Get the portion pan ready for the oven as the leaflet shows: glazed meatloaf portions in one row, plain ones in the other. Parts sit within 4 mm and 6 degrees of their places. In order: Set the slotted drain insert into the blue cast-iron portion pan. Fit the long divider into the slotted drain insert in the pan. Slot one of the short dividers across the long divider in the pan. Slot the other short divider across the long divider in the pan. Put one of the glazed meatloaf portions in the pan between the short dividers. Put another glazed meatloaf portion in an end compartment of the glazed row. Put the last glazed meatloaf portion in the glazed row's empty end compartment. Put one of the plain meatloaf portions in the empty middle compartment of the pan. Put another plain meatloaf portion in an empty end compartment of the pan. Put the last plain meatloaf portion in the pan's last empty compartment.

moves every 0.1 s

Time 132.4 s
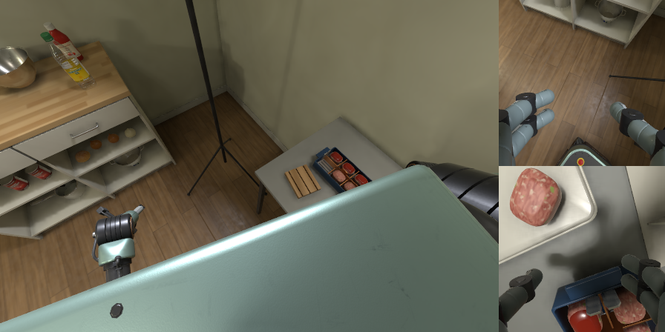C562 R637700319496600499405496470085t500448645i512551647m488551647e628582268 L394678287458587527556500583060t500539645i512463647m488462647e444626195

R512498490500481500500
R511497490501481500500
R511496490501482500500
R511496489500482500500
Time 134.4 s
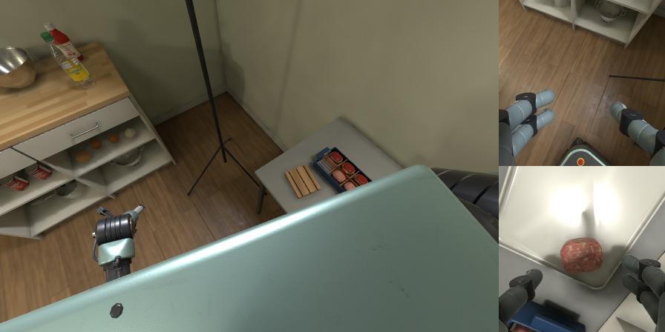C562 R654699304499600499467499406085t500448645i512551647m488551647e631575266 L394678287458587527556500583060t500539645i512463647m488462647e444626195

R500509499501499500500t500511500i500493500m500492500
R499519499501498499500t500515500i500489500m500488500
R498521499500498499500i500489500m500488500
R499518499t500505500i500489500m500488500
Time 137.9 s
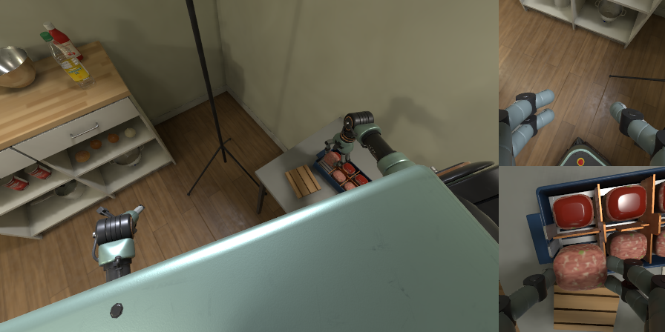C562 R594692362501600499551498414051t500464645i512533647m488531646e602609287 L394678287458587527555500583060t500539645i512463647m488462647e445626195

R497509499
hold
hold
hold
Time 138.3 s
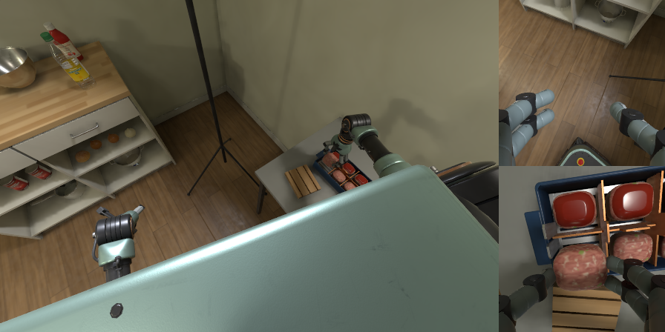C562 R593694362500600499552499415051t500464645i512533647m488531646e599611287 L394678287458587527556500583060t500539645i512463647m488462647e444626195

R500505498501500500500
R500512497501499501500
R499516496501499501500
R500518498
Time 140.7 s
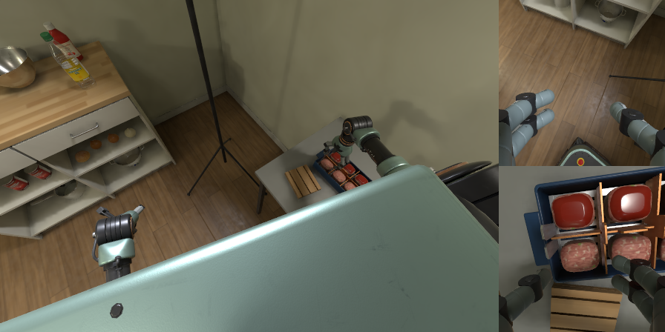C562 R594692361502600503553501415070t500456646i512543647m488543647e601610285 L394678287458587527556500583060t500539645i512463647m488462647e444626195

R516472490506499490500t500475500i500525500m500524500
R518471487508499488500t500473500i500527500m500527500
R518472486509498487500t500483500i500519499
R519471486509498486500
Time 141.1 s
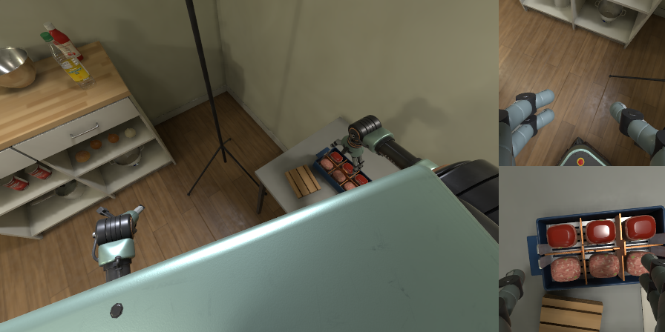C562 R603680356521597515556501417126t500427646i512573647m488573647e615601277 L394678287458587527556500583060t500539645i512463647m488462647e444626195

R518470487509498486500t500495499
R516470488508498487500t500498500
R513473489507498489500
R509479492505499491500
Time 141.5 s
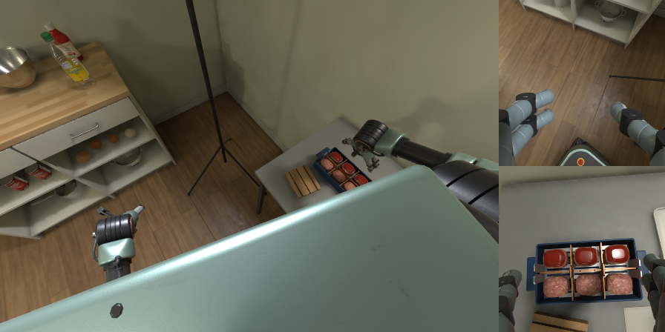C562 R610668352537589528558501419126t500425646i512573647m488574647e627583276 L394678287458587527556500583060t500539645i512463647m488462647e444626196

R505486494503499494500
R502493497501500497500
hold
R500498499
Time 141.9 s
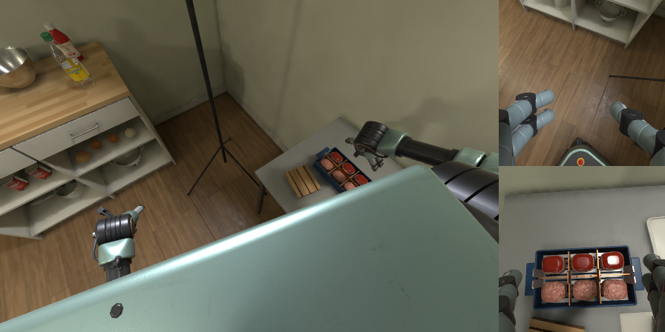C562 R611666352541587529558500419126t500425646i512573647m488574647e629577278 L394678287458587527556500583060t500539645i512463647m488462647e444626195

hold
hold
hold
hold
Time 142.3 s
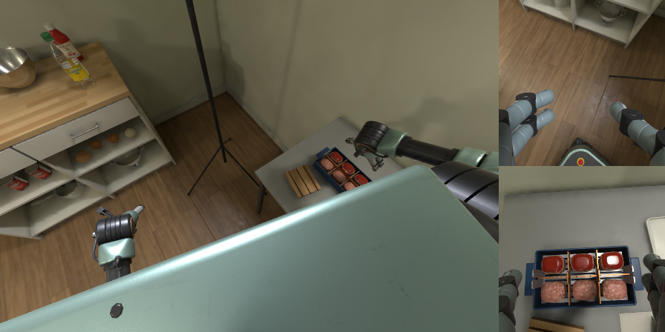C562 R611665352541587529558500419126t500425646i512573647m488574647e629577278 L394678287458587527556500583060t500539645i512463647m488462647e444626195

hold
hold
hold
hold
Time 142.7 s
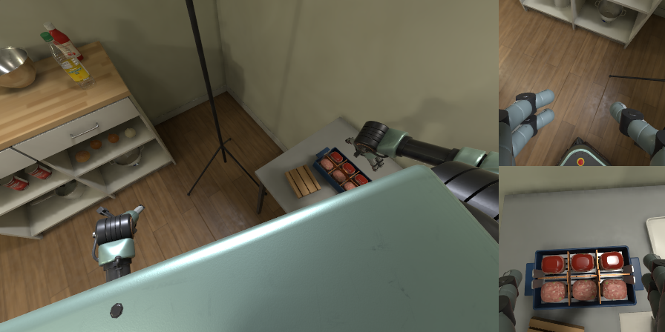C562 R611665352541587529558500419126t500425646i512573647m488574647e629577278 L394678287458587527556500583060t500539645i512463647m488462647e444626195

done
